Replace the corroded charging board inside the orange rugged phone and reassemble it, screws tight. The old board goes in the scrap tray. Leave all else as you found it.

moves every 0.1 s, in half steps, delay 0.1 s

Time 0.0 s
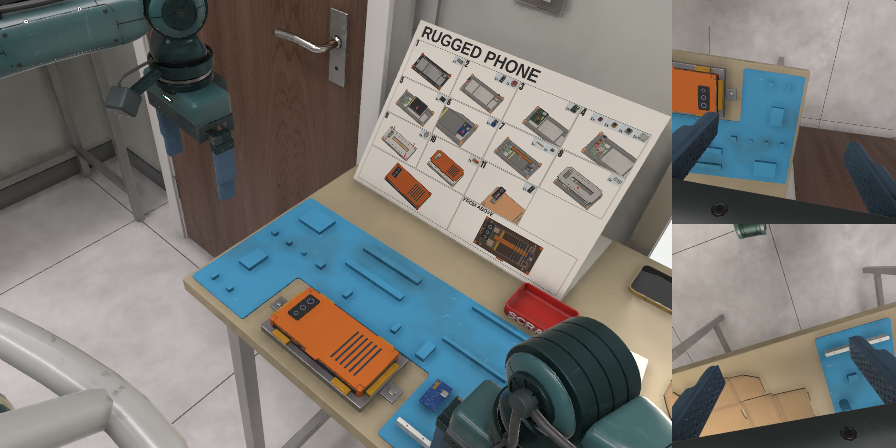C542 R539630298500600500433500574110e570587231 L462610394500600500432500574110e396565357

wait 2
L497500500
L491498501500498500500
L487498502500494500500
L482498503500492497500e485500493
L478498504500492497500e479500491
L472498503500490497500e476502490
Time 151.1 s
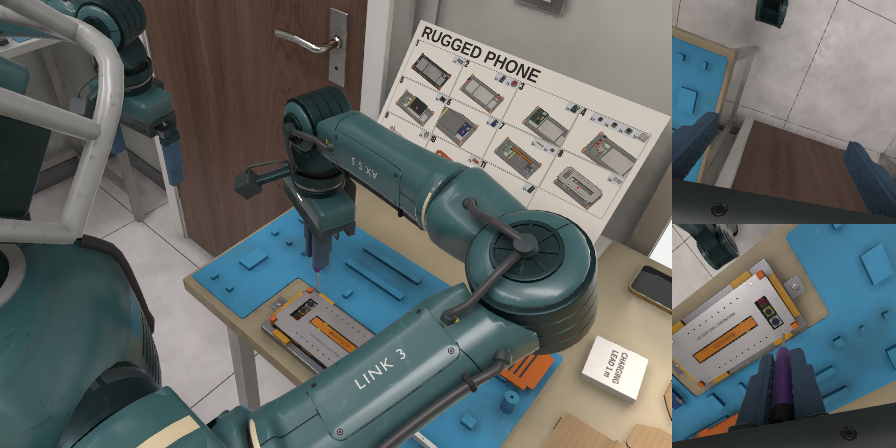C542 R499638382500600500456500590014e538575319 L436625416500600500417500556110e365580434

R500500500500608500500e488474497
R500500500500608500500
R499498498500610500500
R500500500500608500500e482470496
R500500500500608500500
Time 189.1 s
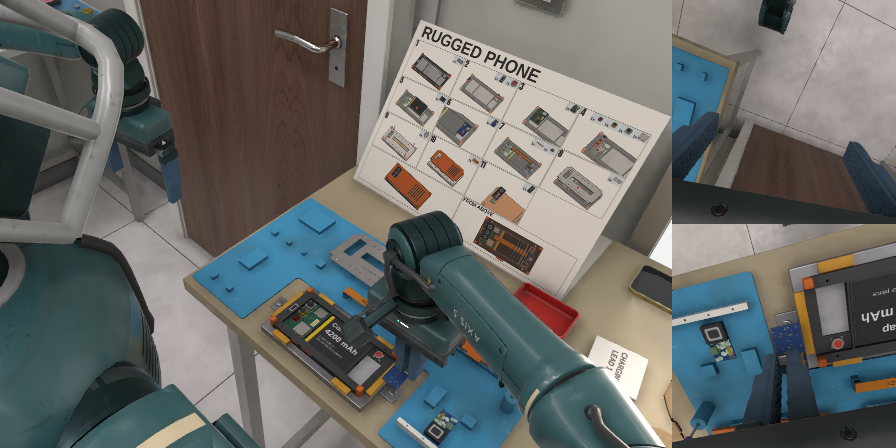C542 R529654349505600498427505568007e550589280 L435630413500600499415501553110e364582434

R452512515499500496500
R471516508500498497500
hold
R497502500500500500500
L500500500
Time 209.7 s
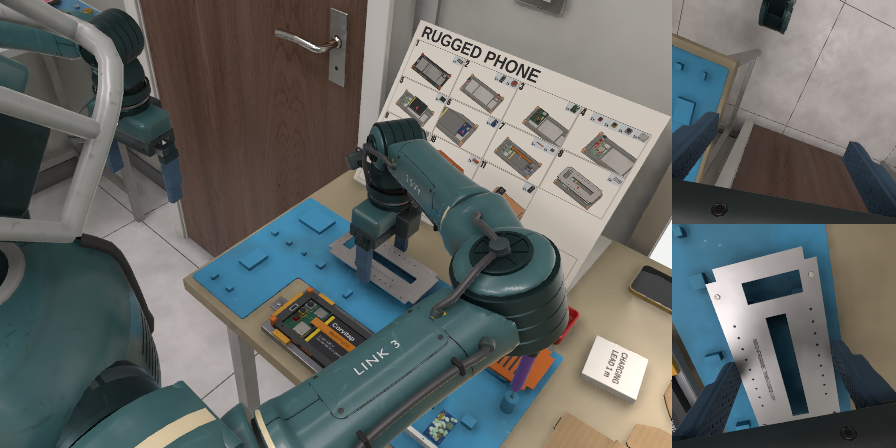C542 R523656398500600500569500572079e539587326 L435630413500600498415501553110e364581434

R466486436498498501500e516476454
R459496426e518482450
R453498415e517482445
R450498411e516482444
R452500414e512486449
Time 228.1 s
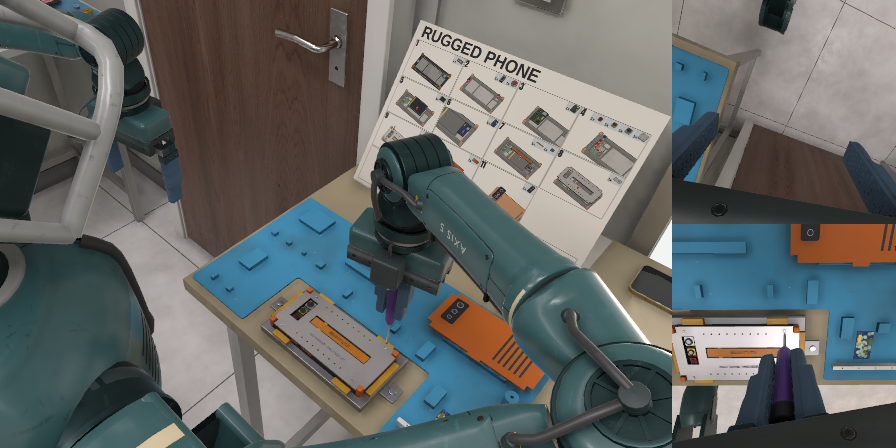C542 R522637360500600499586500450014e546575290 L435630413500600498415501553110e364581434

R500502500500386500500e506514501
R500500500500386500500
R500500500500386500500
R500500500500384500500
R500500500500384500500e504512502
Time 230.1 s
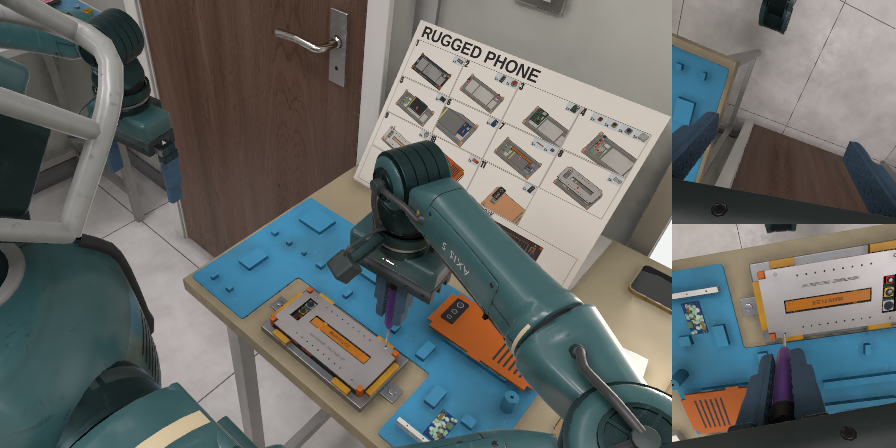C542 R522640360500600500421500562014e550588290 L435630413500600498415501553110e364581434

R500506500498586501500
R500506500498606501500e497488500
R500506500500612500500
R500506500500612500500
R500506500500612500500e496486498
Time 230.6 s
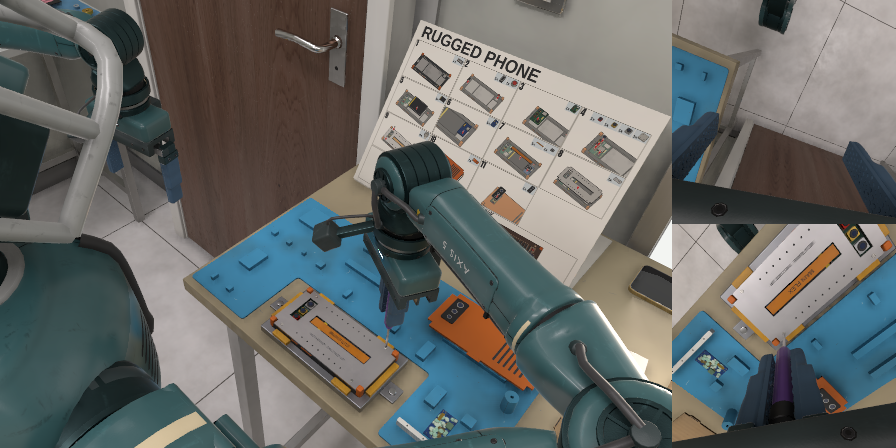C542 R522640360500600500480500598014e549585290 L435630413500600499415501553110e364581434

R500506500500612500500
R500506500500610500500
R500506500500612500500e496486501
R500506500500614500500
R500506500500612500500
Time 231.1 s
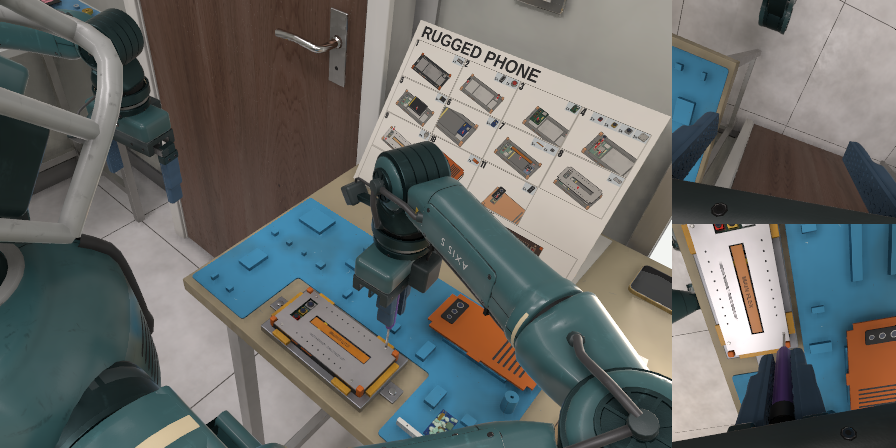C542 R522640360500600500572500569014e548582290 L435630413500600499415501553110e364581434

R500506500500612500500e494486499
R500506500500612500500
R500506500500612500500
R500504500500610500500e494482499
R500504500501612502500
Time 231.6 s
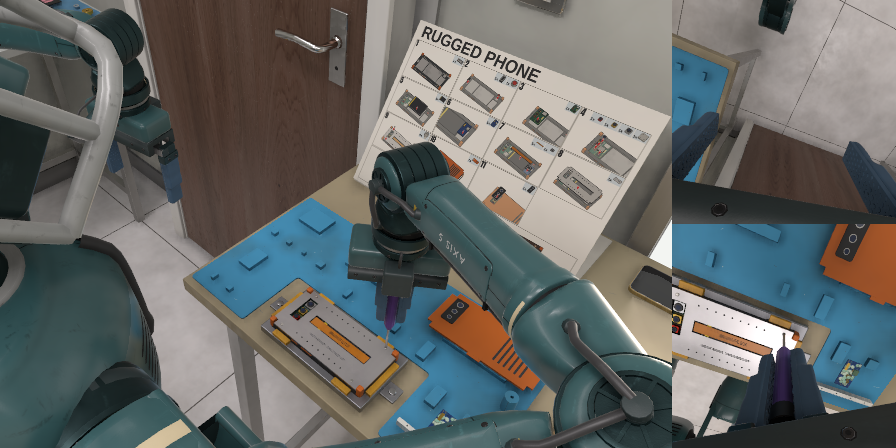C542 R522640360500600500599500486014e547578290 L435630413500600498415501553110e364581434

R500504500500612500500
R499504498500612500500e490480500
R499504498500612500500
R499504498500612500500
R500504500498612501500
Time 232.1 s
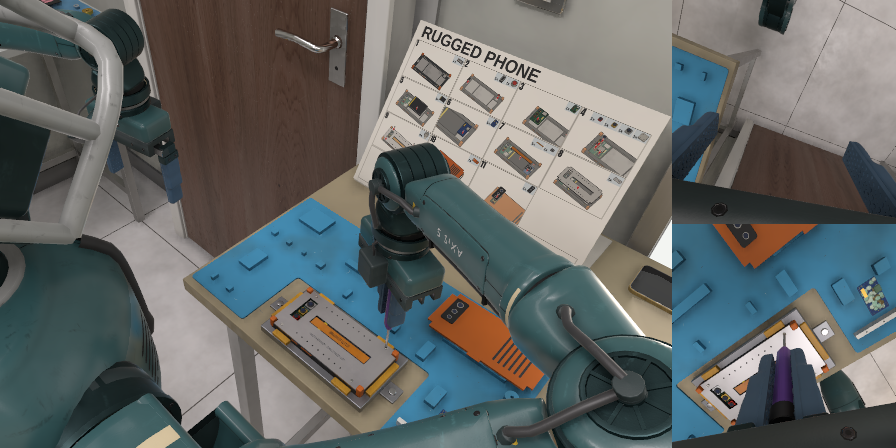C542 R522640360500600500532500405014e545573289 L435631413500600498415501553110e364581434

R500504500498610501500e490478503
R499504498500610500500
R499502498500602500500
R500492500500552500500
R500484500498492501500
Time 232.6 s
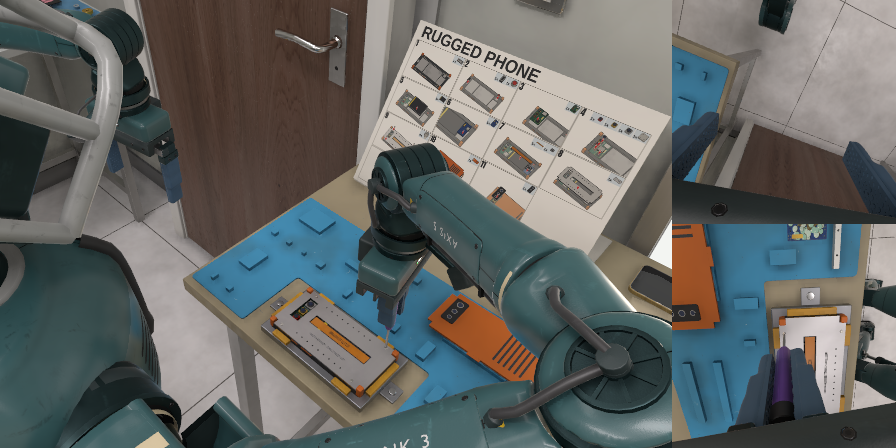C542 R522640360500600500439500421014e542568290 L435630413500600499415501553110e364581434

R500484500500436500500
R500494500500402500500e508514497
R500500500500390500500
R500500500500386500500
R500500500500386500500
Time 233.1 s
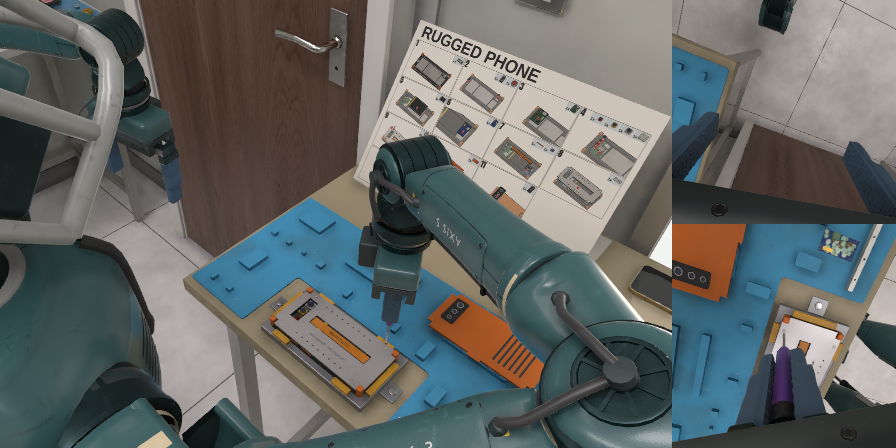C542 R522638360500600499480499402014e543571289 L435630413500600498415501553110e364581434

R500500500500388500500e508516501
R500500500500386500500
R500500500500386500500
R502500499500386500500e507518500
R500500500500386500500
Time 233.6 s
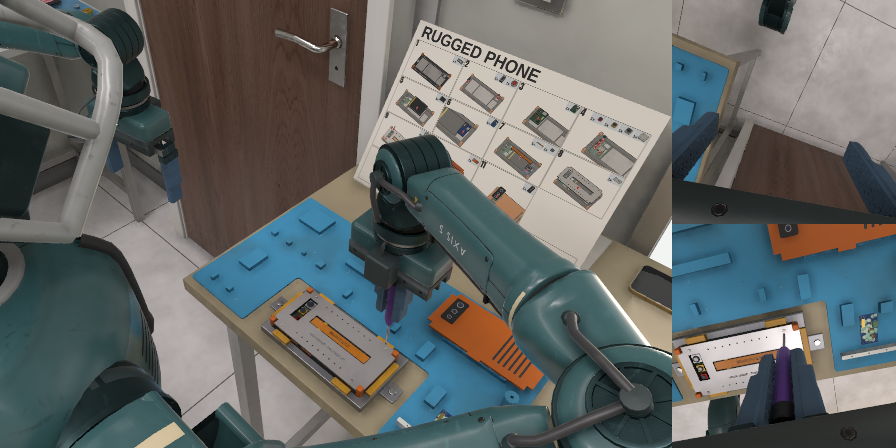C542 R522638360500600500574500433014e546576289 L435630413500600499415501553110e364581434

R500500500500386500500
R500500500500386500500e506514501
R500500500500386500500
R500500500500386500500
R500500500500386500500
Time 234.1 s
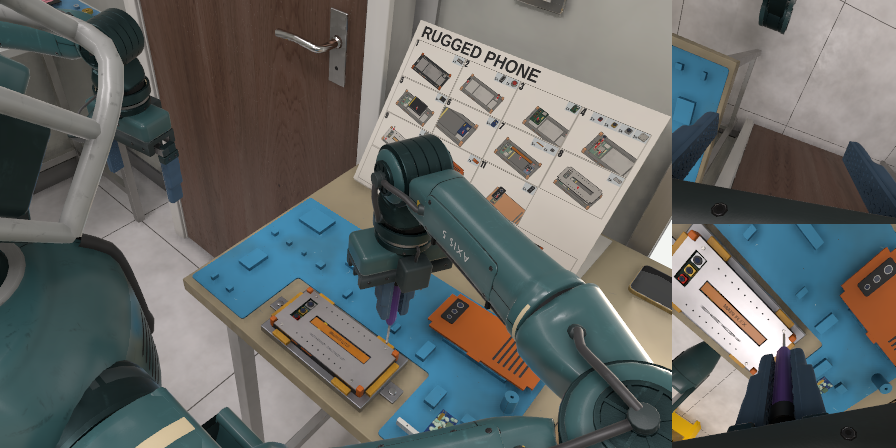C542 R522638360500600500592500540014e548580290 L435630413500600499415501553110e364581434

R500500500500386500500e504514502
R500500500500386500500
R500500500500386500500e502510503
R500502500500386500500
R500502500500386500500
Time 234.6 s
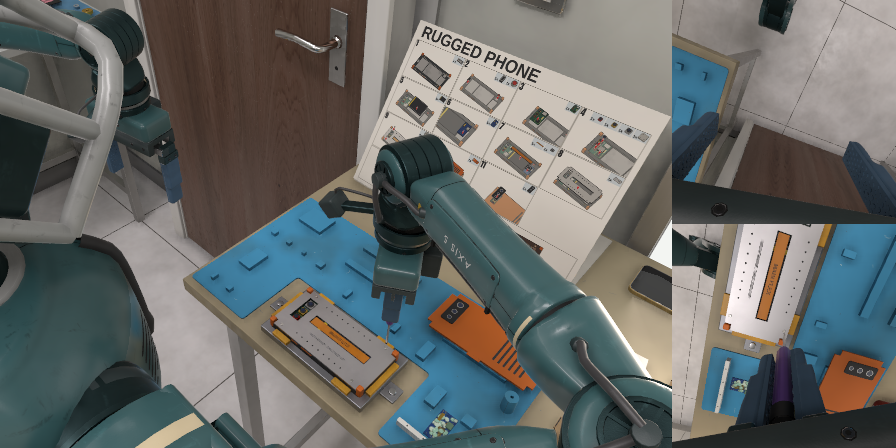C542 R522638360499600500512500599014e549585290 L435630413500600498415501553110e364581434

R500502500499384498500e504514505
R502500499499394498500
R500500500500432500500
hold
R500500500500496500500
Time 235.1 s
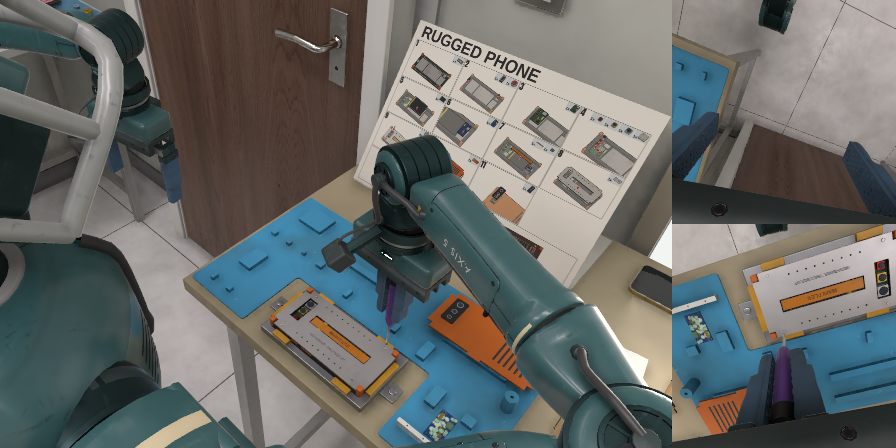C542 R522638360500600500429500570014e550588291 L435630413500600498415501553110e364581434

hold
R500502500500498500500
R500508500500492500500
R500512500500484500500
R500512500
R500508500500504500500
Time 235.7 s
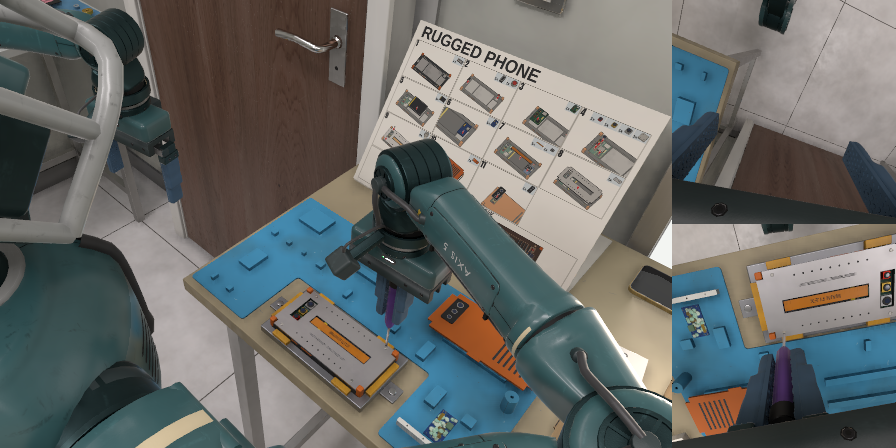C542 R522639360500600500423500564014e550589291 L435630413500600498415501553110e364581434

R500506500500544500500e497490500
R500504500500584500500
R500504500500606500500
R500504500500610500500
R500504500500612500500e496486501
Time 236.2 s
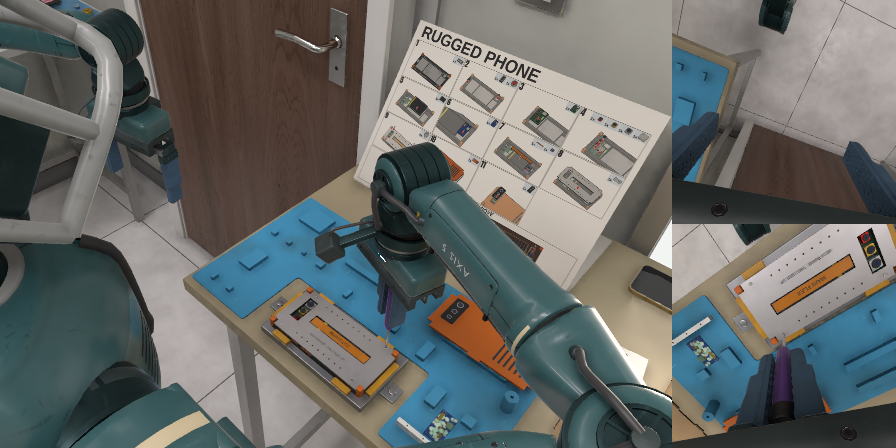C542 R522640360500600500462500592014e550587290 L435630413500600498415501553110e364581434

R500504500500612500500
R500504500500612500500
R500504500500612500500e496486498
R500504500500610500500
R500504500500612500500
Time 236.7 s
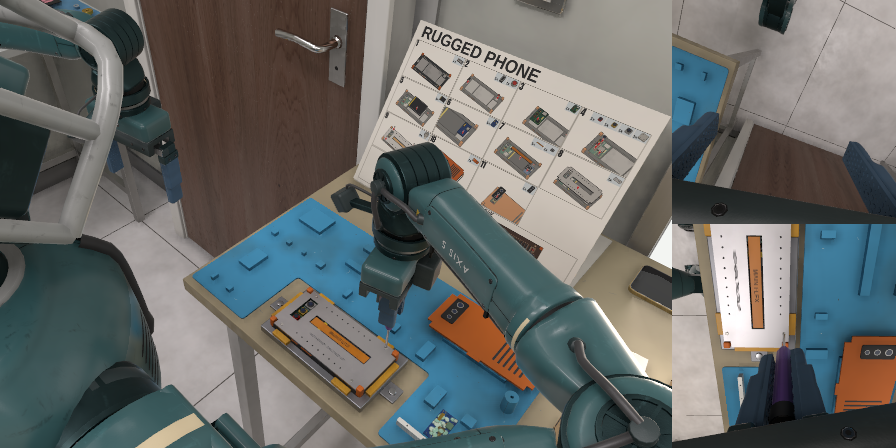C542 R522640360500600500549500587014e549584290 L435630413500600498415501553110e364581434

R500504500500610500500e496486501
R500504500500612500500
R500504500500610500500
R500504500500612500500e493484500
R500504500500612500500
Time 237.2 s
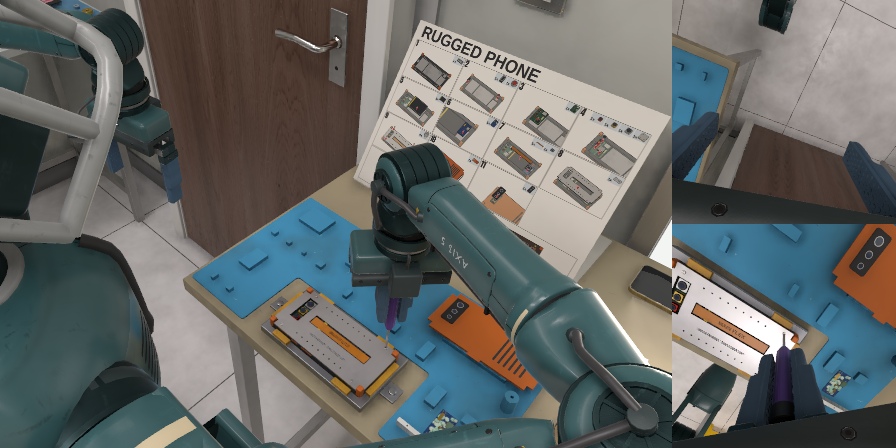C542 R522640360500600500600500506014e548581290 L435630413500600499415501553110e364581434

R500504500500612500500
R500504500500610500500e494484502
R500504500500610500500
R500504500500612500500
R500504500500612500500e490478503
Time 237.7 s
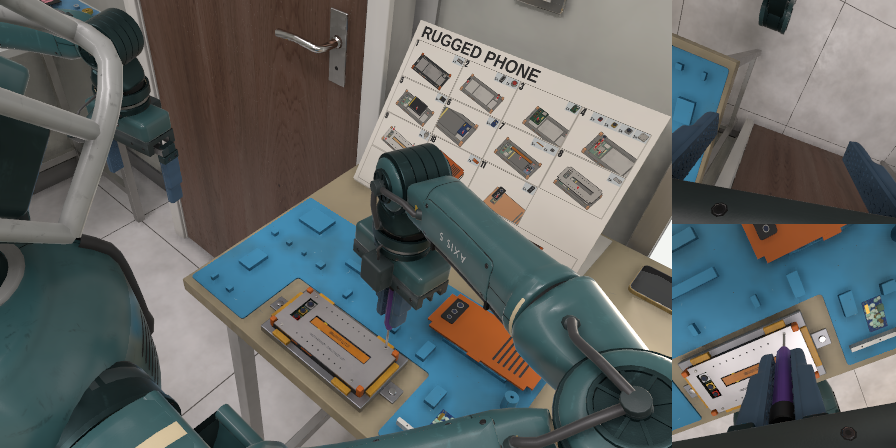C542 R522640360500600500550500414014e546576289 L435630413500600499415501553110e364581434

R500504500500612500500
R500504500500612500500
R500504500498612501500
R500502500498602501500
R500492500500550500500
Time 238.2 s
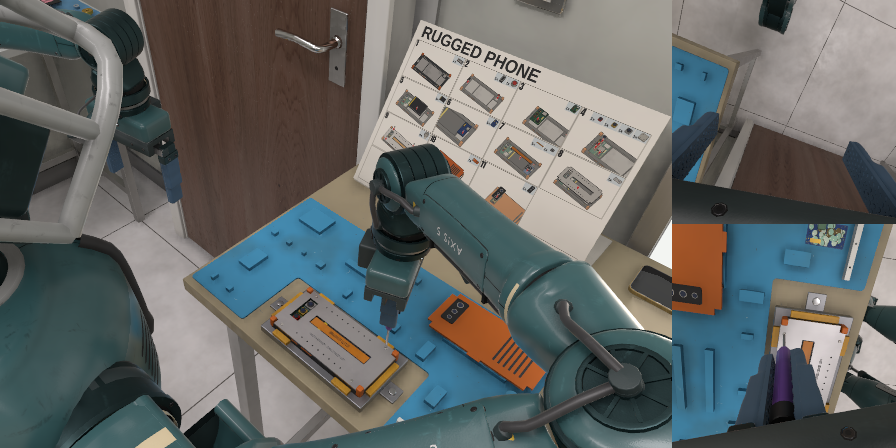C542 R522640360500600500463500407014e544571289 L435630413500600499415501553110e364581434

R500484500500492500500e494490499
R500484500500438500500e499500498
R498492501500402500500e506512501
R500500500500388500500
R500500500500386500500
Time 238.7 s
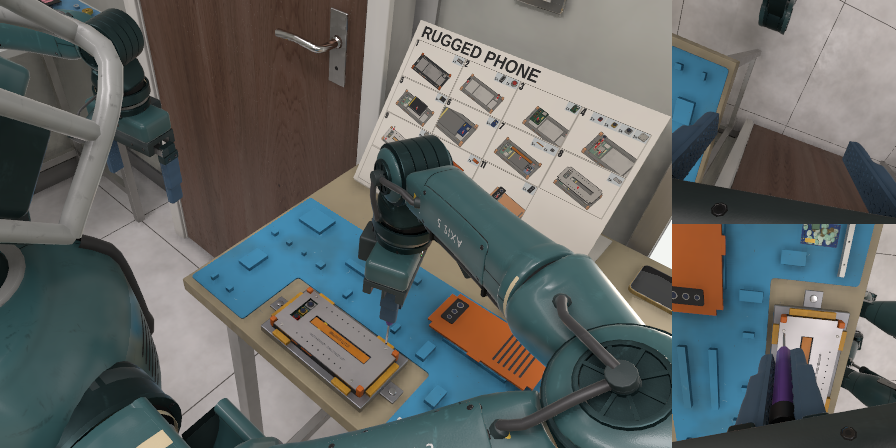C542 R522638360500600499469499405014e544571289 L435630413500600498415501553110e364581434

R500500500500386500500
R500500500500386500500e508518501
R500500500500386500500
R500500500502386499500
R500500500500386500500e506514501
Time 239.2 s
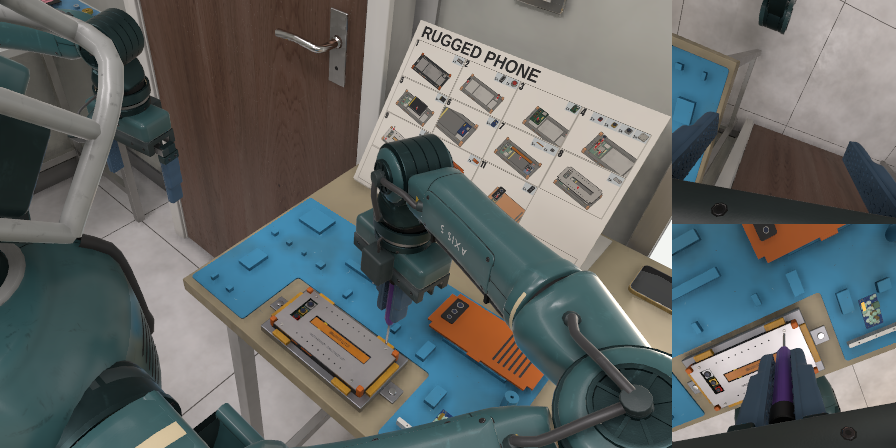C542 R522638360500600499566500425014e546577290 L435630413500600499415501553110e364581434

R500500500500386500500
R500500500500386500500
R500502500500384500500e506516501
R500500500500384500500
R500500500500386500500
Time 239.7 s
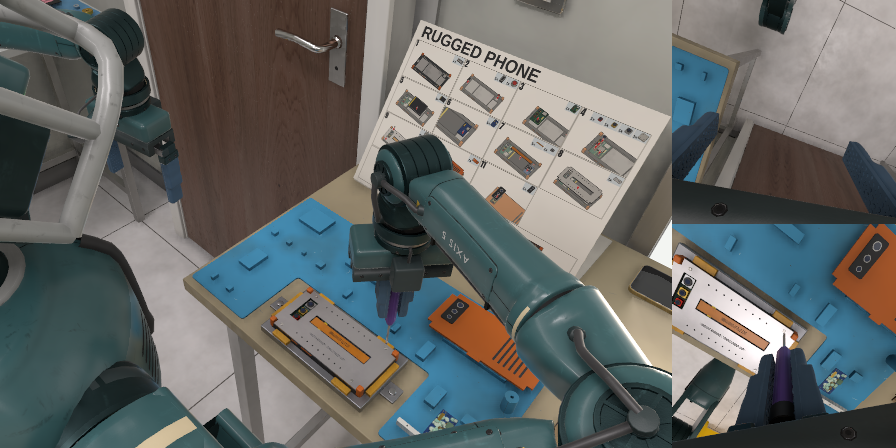C542 R522638360500600500600500509014e548581290 L435630413500600498415501553110e364581434

R500500500500388500500e504512502
R500500500500386500500
R500500500500386500500
R500502500500386500500
R500500500500386500500e502510503
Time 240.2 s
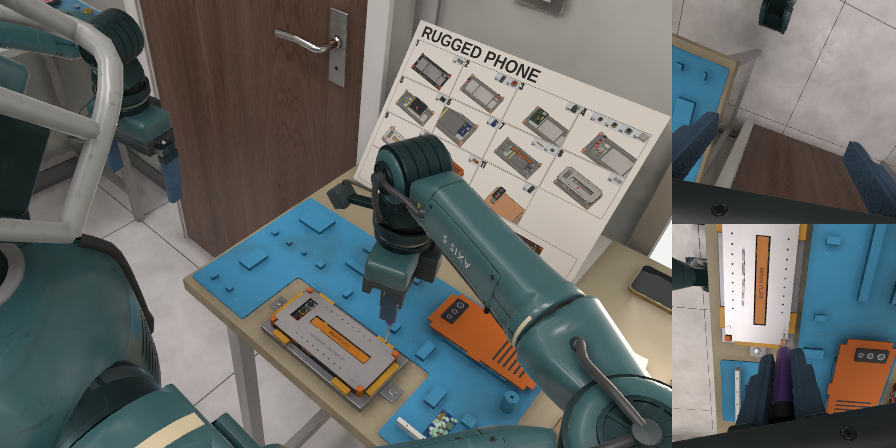C542 R522638360500600500532500595014e549585290 L435630413500600499415501553110e364581434

R500500500499386498500
R500502500499386498500
R500502500498394501500e503510500
R502502499500432500500
R500500500500474500500
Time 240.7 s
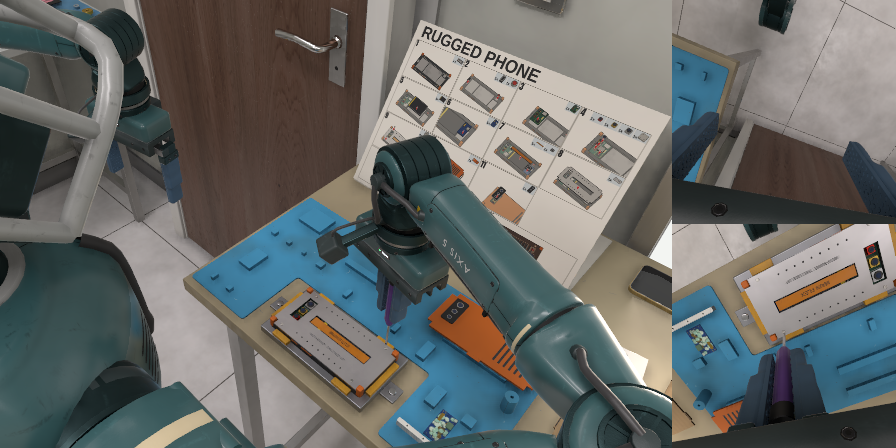C542 R522638360500600499436500577014e550588291 L435631413500600498415501553110e364581434

hold
R500500500500500500500
R500500500500498500500
R500506500500492500500
R500512500500486500500
